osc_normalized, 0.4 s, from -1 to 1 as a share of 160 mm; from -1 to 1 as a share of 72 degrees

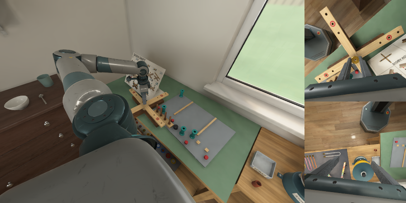R 604 -303 391, 0 0 -100, 0 100 0, 128. L 311 612 108, 0 0 -100, 29 96 0, 30. Base. Head 62 45. Camera 92 73 689, 33 62 -71, 88 -47 0

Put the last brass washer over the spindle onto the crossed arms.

[0.000, 0.000, 0.000, 0.000, 0.000, 0.000, -1.00, -0.001, 0.002, -0.054, 0.000, 0.000, 0.000, 0.70, 0.000, 0.000, 0.000, 0.000, 0.000]
